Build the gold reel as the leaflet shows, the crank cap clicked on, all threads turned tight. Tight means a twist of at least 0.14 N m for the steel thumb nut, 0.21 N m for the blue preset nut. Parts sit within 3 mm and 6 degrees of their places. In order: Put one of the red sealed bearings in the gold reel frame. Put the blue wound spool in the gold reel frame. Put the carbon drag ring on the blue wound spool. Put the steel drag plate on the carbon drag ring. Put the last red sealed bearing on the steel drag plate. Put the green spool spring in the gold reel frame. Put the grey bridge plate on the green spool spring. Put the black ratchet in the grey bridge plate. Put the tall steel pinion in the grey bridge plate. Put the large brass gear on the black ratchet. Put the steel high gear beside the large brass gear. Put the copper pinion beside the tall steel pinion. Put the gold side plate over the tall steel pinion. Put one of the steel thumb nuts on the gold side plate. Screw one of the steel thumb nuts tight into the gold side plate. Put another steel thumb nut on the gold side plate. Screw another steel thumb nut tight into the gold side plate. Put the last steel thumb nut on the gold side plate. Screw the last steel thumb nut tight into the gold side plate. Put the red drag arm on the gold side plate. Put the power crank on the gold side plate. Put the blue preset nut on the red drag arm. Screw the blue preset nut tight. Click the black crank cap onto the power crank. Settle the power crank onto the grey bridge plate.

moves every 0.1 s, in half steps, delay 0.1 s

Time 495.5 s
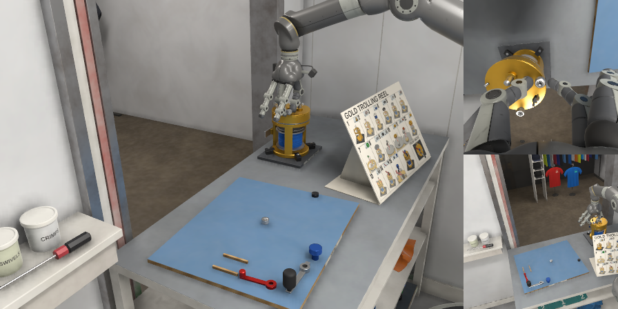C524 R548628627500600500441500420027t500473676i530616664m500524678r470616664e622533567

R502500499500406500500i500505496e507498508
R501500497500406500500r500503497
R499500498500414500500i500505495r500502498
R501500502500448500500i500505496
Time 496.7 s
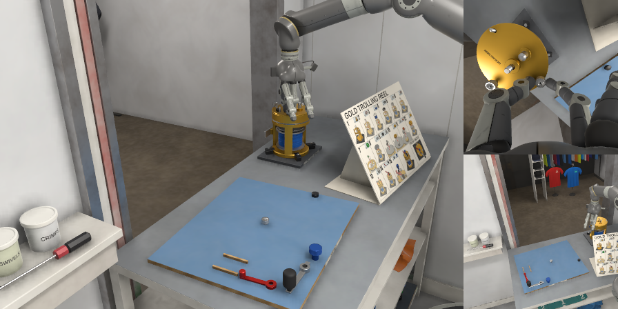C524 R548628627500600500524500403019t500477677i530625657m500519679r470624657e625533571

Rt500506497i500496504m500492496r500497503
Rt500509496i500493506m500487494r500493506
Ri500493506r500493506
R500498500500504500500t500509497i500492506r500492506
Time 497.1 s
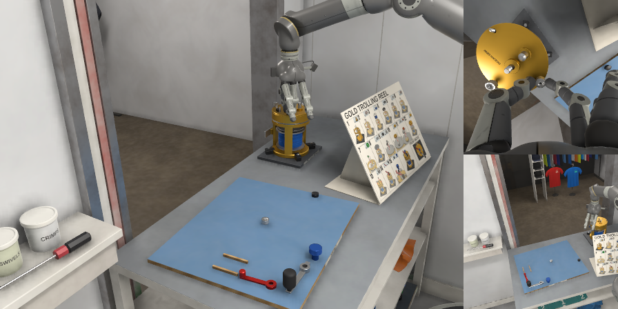C524 R548628627500600500523500403016t500478676i530620661m500518678r470620661e625533571

R500498500500524500500i500492506r500492506
R500498500500546500500i500492506r500492506
R500498500500568500500i500492505r500492505
R500498500500586500500i500492505r500492505
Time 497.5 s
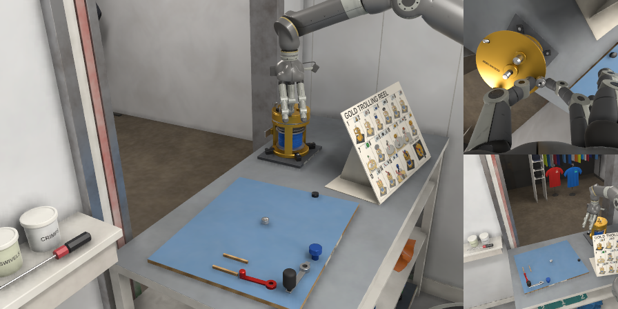C524 R548628627500600500499500400016t500478676i530611668m500518678r470611668e624533570

R502498499500592500500r500492505
R502498499500592500500i500494504r500492505
R499498498500592500500
R499498498500592500500
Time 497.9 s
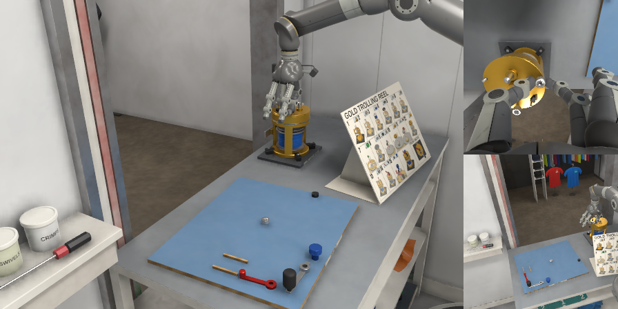C524 R548628627500600500434500425016t500478676i530603673m500518678r470601674e622533567

R501498497500592500500i500500499
R501498497500592500500
R499498498500592500500i500500499
R499498498500592500500i500496502e483508480
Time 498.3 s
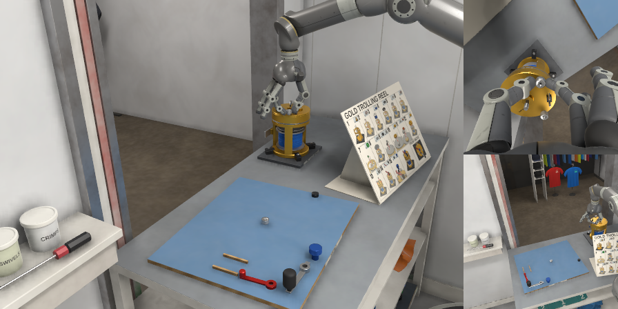C524 R548628627500600500401500486016t500478676i530601673m500518678r470599675e620534564

R499498498500592500500i500494503
R499498498500586500500
R499498498500554500500
hold
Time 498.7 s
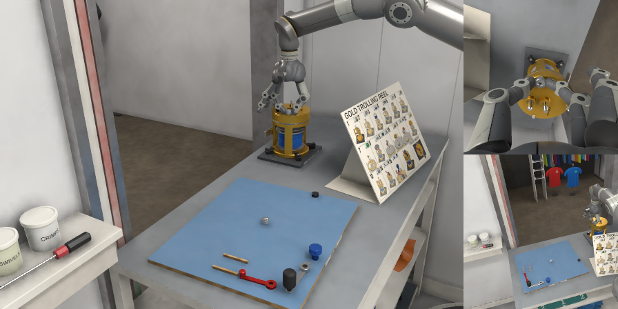C524 R548628627500600500413500549016t500478676i530596676m500518678r470599675e617536560

hold
hold
Rt500507498i500499500m500490497
R499498498500492500500t500503499m500496499
R499498498500478500500t500499500i500501500m500501500
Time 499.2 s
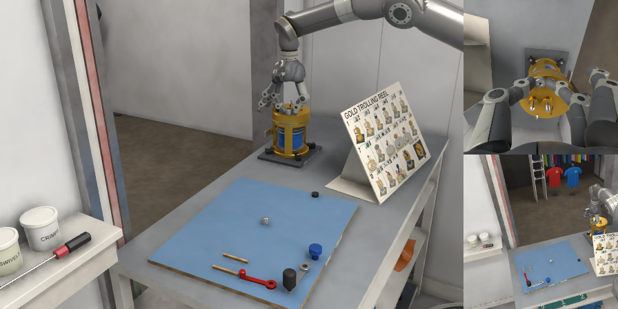C524 R548628627501600500414500551016t500478676i530595676m500518678r470599675e616536560

R499498498501460502500t500498500i500501500m500502500
R499500498500436500500t500497500m500503500
R502500499500416500500t500497500m500503500
R501502502500406500500t500497500
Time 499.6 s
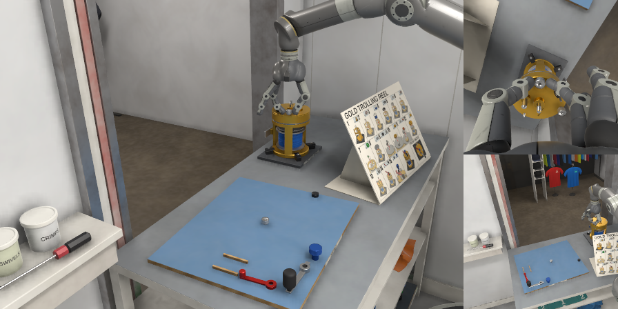C524 R548628627500600500401500516022t500475676i530596676m500521678r470599675e618535561

R501500502500406500500t500499500i500505497m500502500r500505497
R500500500500406500500
R500500500500406500500r500504498
R500500500500406500500
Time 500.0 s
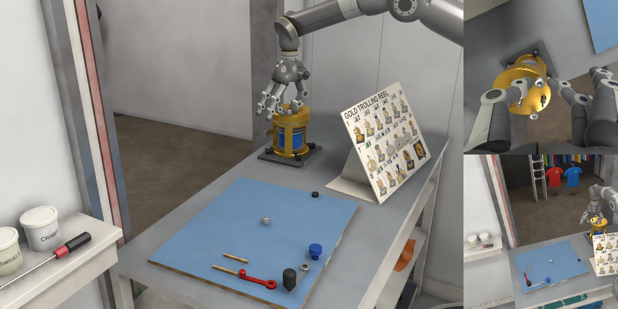C524 R547628627500600500416500446026t500474676i530600674m500523678r470603673e621534565

R500500500500406500500i500505498r500504498
R500500500500406500500i500513493r500512492e506500510
R502500499500406500500i500517489r500515489
R501500497500406500500i500514490r500514489
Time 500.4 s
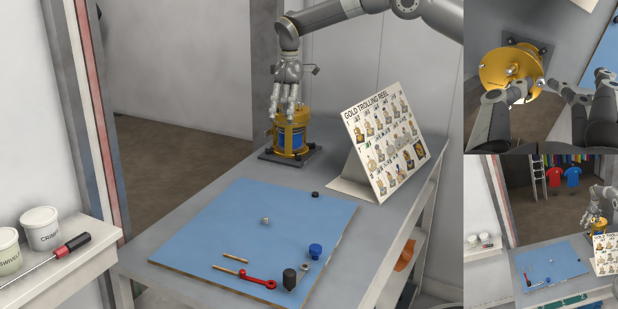C524 R548628627500600500473500404026t500474676i530610669m500523679r470611668e623533568

R501500502500414500500i500510492
R501500502500448500500i500506494r500505496
R500500500500482500500i500504496r500503497
hold
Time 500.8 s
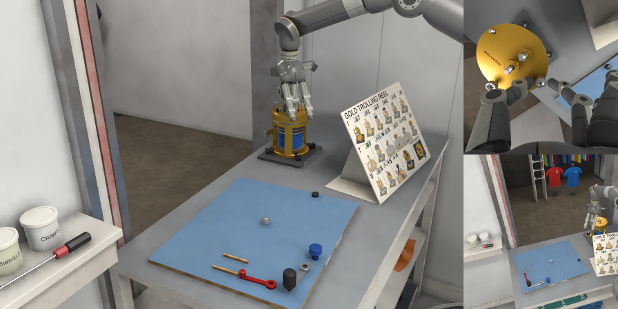C524 R548628627500600500524500403026t500474676i530622659m500523679r470623658e625533571

Ri500502498r500501499
Rt500505500i500502499m500495500
Rt500506500m500494500
Rt500506500m500494500
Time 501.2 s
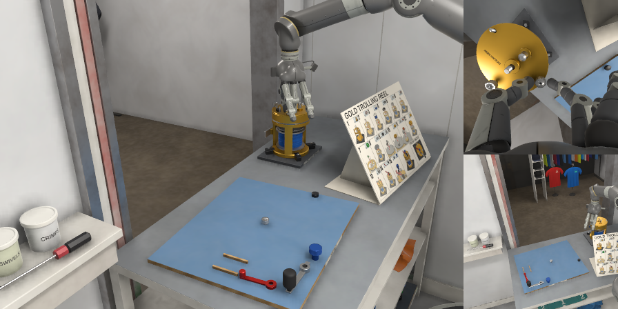C524 R548628627500600500524500403022t500476676i530625656m500521679r470622659e625533571

Rt500501500m500498500
Rt500504498i500498501m500494497r500501499
Rt500507497i500496504m500489495r500498502
R500500500500504500500t500509496i500492507m500486494r500493505
R500498500500524500500i500491507m500487495r500491507
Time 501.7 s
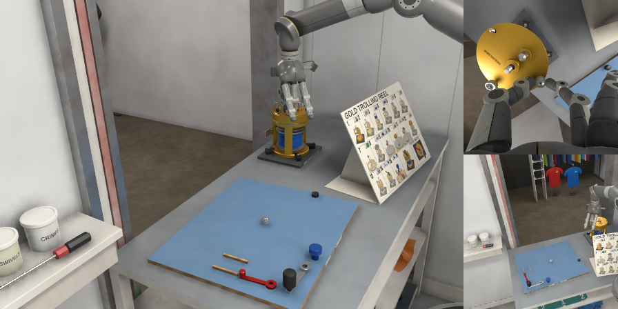C524 R548628627500600500524500403017t500478676i530621660m500519678r470622660e625533571

R500498500500546500500i500491507r500492506
R500498500500568500500i500493505r500496503
R500498500500586500500i500494504r500499501
R500498500500592500500
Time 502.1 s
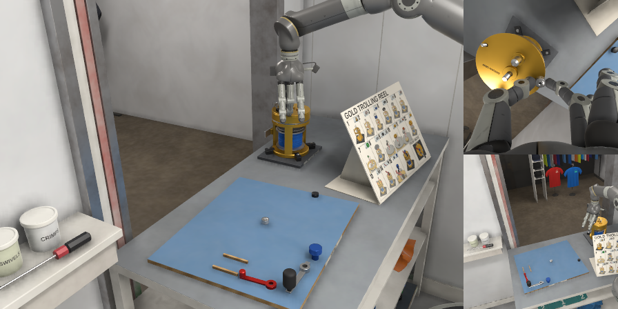C524 R548628627500600500491500400017t500478676i530612668m500518678r470609670e624533570

R502498499500592500500i500495503r500499500
R501498497500592500500i500495503
R499498498500592500500i500495503r500499501
R499498498500592500500i500496502r500495503
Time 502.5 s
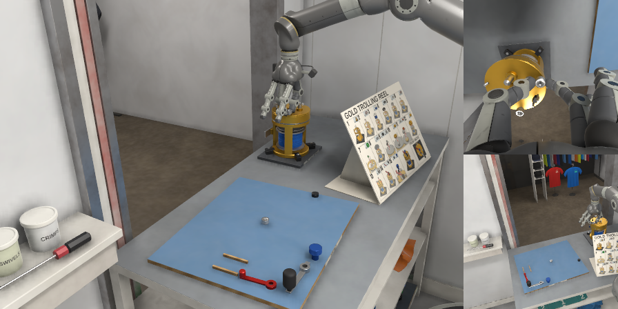C524 R548628627500600500428500431017t500478676i530606671m500518678r470607670e622533567

R501498497500592500500e483504480
R501498497500594500500i500497501r500498501
R499498498500594500500i500497502r500498501
R499498498500592500500i500496502r500498501
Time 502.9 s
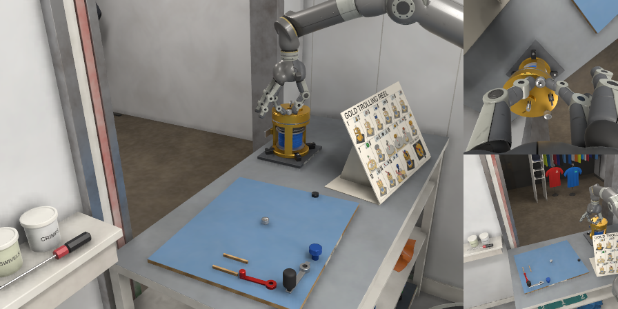C524 R548628627500600500400500495017t500478676i530601674m500518678r470603673e619535563

R499498498500584500500
R499498498500552500500
R499498498500518500500i500499500r500498501
hold
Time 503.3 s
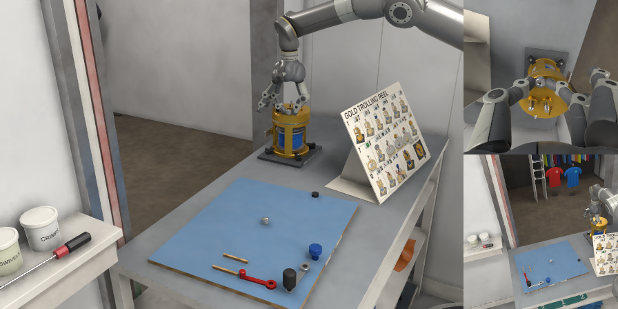C524 R548628627501600500414500551017t500478676i530597676m500518678r470602674e617536560

Ri500498500
Rt500506498m500491497
R498498497500496500500t500502499i500501500m500497499
R498498497500492500500t500499500m500501500r500501500
R499498498498478501500t500498500i500501500m500502500
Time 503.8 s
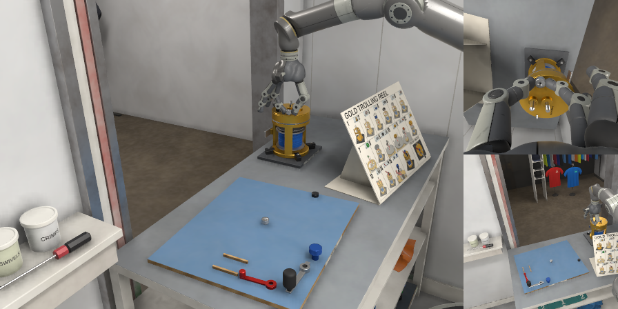C524 R548628627501600500414500552018t500478676i530596676m500519678r470600674e617536560

R499498498498460501500t500497500m500503500
R501500502500436500500t500497500r500499500
R501500502500416500500
R500500500500408500500t500499500i500511494m500502500r500509494
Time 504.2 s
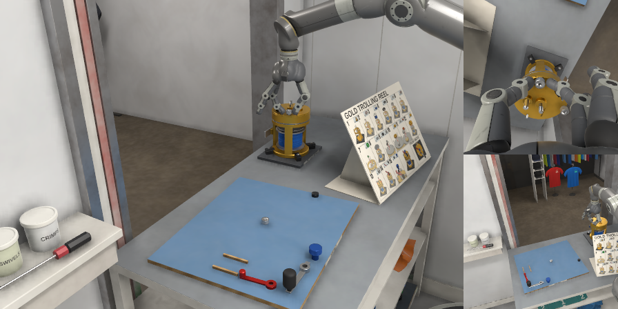C524 R548628627500600500403500523023t500475676i530597676m500522678r470601674e618535562

R500500500500406500500i500517490m500502500r500514491
R502500499500406500500i500516490r500518487
R501500502500406500500i500516489r500514489e510496508
R500498500500406500500i500512491r500510492
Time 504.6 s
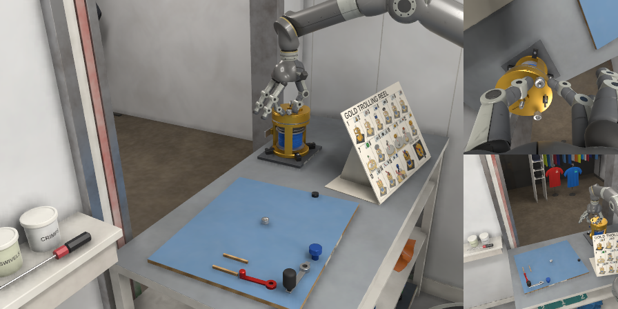C524 R548628627500600500411500454026t500474676i530611667m500524678r470613666e621534565

R500500500500406500500i500508493r500506495
R500500500500408500500i500503497
R502500499500408500500i500504496
R500500500500406500500i500505496r500501499
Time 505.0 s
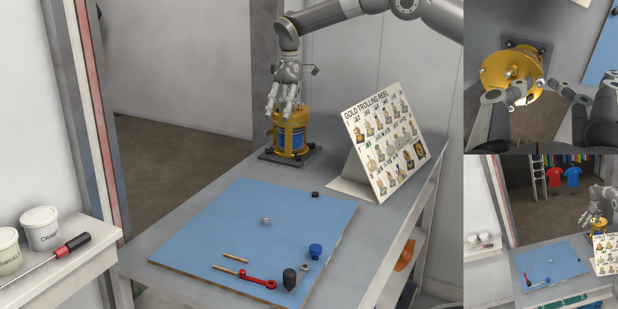C524 R548628627500600500464500407027t500474676i530620661m500524678r470623658e623533568

R500500500500412500500
R500500500500446500500i500504496
Ri500501498
Ri500501499
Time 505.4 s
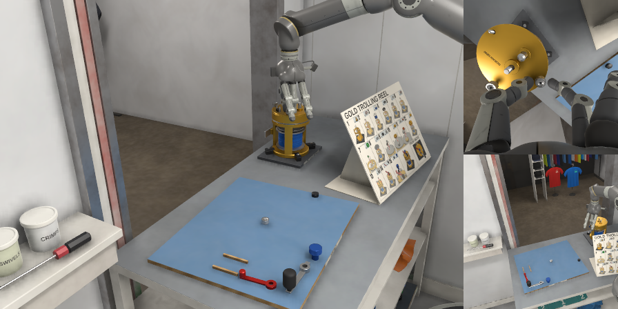C524 R548628627500600500523500403027t500474676i530624658m500524678r470624657e625533571

hold
Rt500504500m500495500
Rt500505500
Rt500505500m500495500
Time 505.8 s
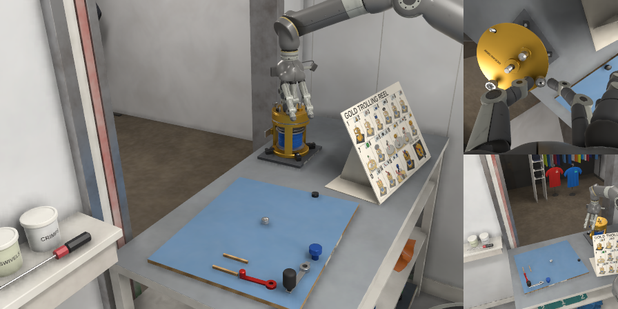C524 R548628627500600500523500403023t500475676i530625656m500522678r470624657e625533571

Rt500505500m500494500
Rt500501499m500498499
Rt500503498i500497502m500494497r500498502
Rt500507497i500493506m500489495r500495505
Rt500508497i500493506m500487495r500493506
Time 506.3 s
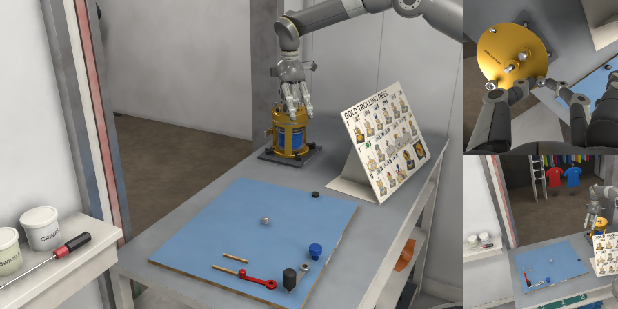C524 R548628627500600500523500403017t500478676i530623658m500519678r470623658e625533571

R500500500500502500500i500492506m500488496r500492506
R500500500500522500500i500492506r500492506
R502498499500546500500i500492506r500492506
R502498499500570500500i500492505r500492505
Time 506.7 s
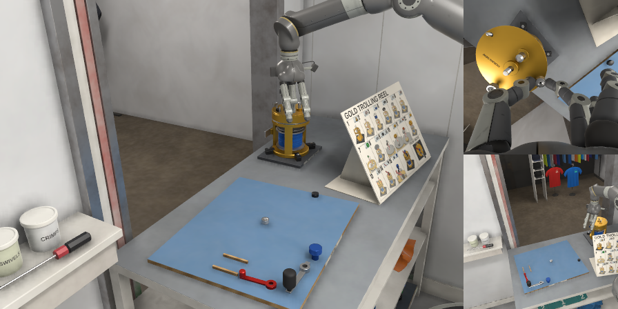C524 R548628627500600500511500401016t500478675i530613666m500518678r470614665e625533571

R500500500500586500500i500492505m500489496r500492505
R500500500500592500500i500492505r500492505
R502500499500594500500i500492505r500492505
R502500499500592500500i500492504r500492504e486502480
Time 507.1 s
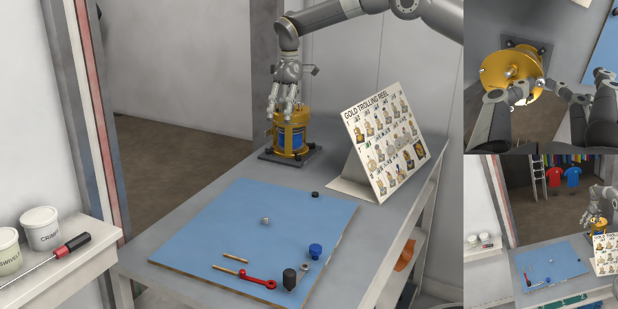C524 R548628627500600500449500414016t500478675i530604672m500518678r470604672e623533568

R502498499500592500500
R501498497500592500500
R501500497500592500500i500497501r500497501
R501500497500592500500
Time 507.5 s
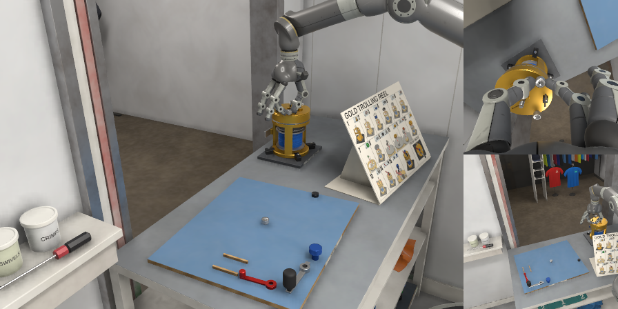C524 R548628627500600500405500468016t500478675i530597675m500518678r470597675e620534565

R501498497500592500500
R501498497500594500500
R501500497500586500500
R498500497500552500500
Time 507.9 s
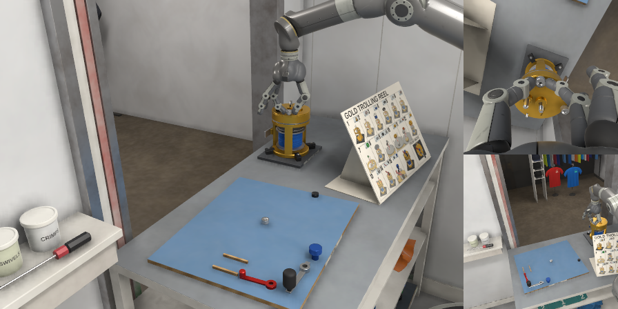C524 R548628627500600500407500538016t500478675i530595676m500518678r470595676e618535562

R498498497498518501500
hold
hold
R498498497500496500500t500506498m500491497
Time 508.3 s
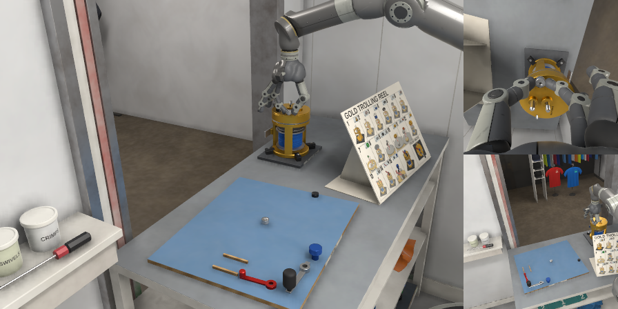C524 R548628627500600500415500552016t500478675i530595676m500518678r470595676e617536561

R498498497500492500500t500502499m500497499
R498500497500478500500t500499500m500501500
R498500497500460500500t500498500m500502500
R499498498500436500500t500497500m500503500
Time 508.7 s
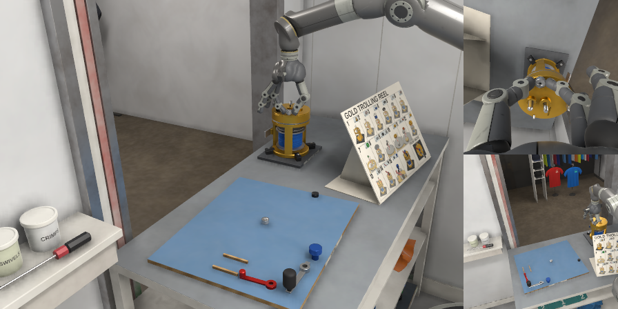C524 R548628627500600500409500542019t500477675i530595676m500519678r470595676e617536561

R500498500500416500500t500497500e507496508
R500500500500406500500
R500500500500406500500t500499500i500505497m500502500r500505497
R501500502500406500500i500516492m500502500r500516492
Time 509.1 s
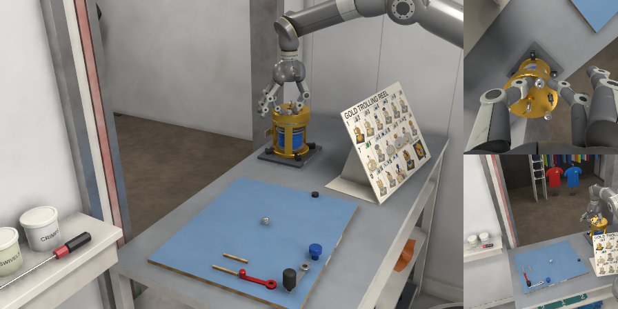C524 R547628627500600500402500479024t500474676i530595676m500522678r470595676e619535563

R501500502500406500500i500517491r500517490
R500500500500406500500i500519488r500516490
R502498499500406500500i500514489m500501500r500515489
R502500499500406500500i500511491
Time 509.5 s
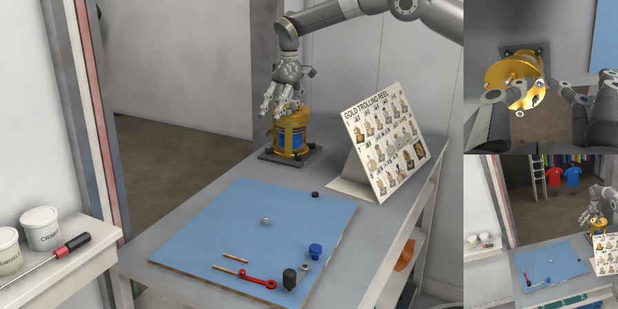C524 R548628627500600500441500420026t500474676i530616664m500524678r470615665e622534567

R500500500500406500500r500507494
R500500500500406500500
R500500500500414500500
R500500500500448500500i500501499
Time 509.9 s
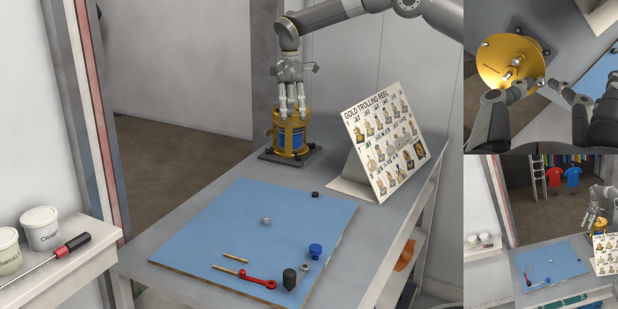C524 R548628627500600500508500400027t500474676i530624658m500524678r470624658e625533570

R500500500500482500500
hold
hold
Rt500503500m500496500
Rt500504500m500495500
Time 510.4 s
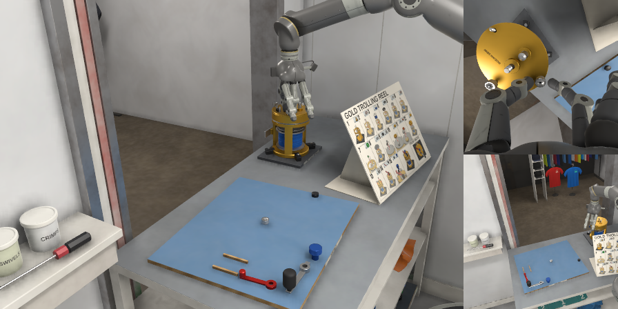C524 R548628627500600500524500403027t500474676i530624657m500524678r470624657e626533571

Rt500504500m500495500
Rt500504500m500495500
Rt500499500m500495500
Rt500502499i500499501m500496498r500499501
Rt500505498i500494505m500492496r500494505
Rt500509497i500493506m500488495r500493506
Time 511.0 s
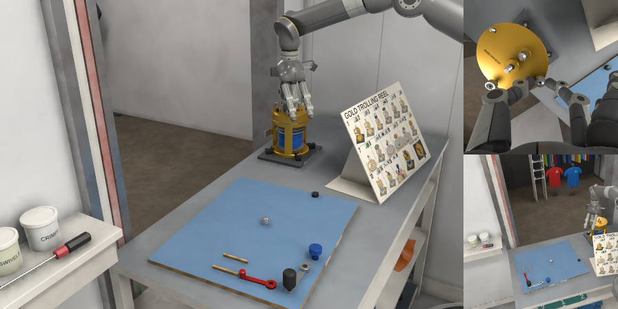C524 R548628627500600500524500403019t500476676i530624657m500519679r470624657e626533571

R501500502500504500500i500492506m500489496r500492506
R501500502500524500500i500492506m500489496r500492506
R502500499500546500500i500492506r500492506
R502500499500570500500i500492505r500492505
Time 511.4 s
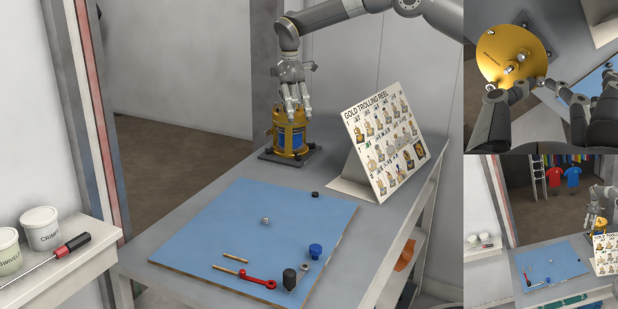C524 R548628627500600500516500401017t500478675i530615664m500518678r470615664e625533571

R502500499500586500500i500492505r500492505e484502481
R502500499500592500500i500492505r500492505
R502500499500594500500i500492505r500492505
R502500499500592500500i500492504r500492504
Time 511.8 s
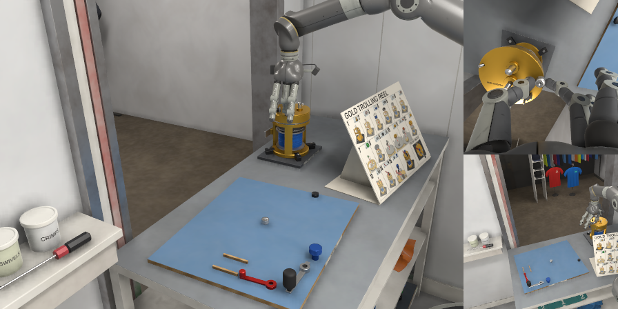C524 R548628627500600500457500410017t500478675i530606671m500518678r470605671e623533568

R502500499500592500500i500493503r500494503
R501500497500594500500
R501498497498594501500i500497502r500496502
R501498497498594501500
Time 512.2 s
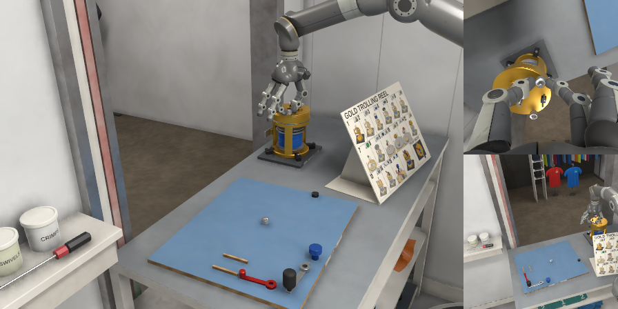C524 R548628627500600501408500460017t500478675i530597675m500518678r470598675e620534565

R501500497500594500500
R501500497500592500500
R501498497500586500500
R498498497500552500500
